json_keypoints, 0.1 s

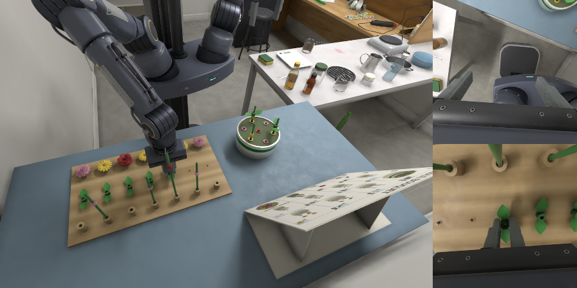R 490 -332 41, 0 0 -100, -25 -97 0, 14. L 296 192 351, 0 0 -100, 0 -100 0, 110. Camera 863 -456 632, -49 41 -76, 59 81 6
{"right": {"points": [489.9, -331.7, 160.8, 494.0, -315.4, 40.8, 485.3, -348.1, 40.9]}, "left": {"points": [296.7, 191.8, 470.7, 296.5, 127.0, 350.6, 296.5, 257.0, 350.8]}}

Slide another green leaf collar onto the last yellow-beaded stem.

{"right": {"points": [496.2, -308.9, 197.2, 497.7, -298.9, 77.2, 494.2, -318.6, 77.2]}, "left": {"points": [296.5, 192.0, 470.7, 296.4, 127.1, 350.7, 296.4, 257.1, 350.8]}}
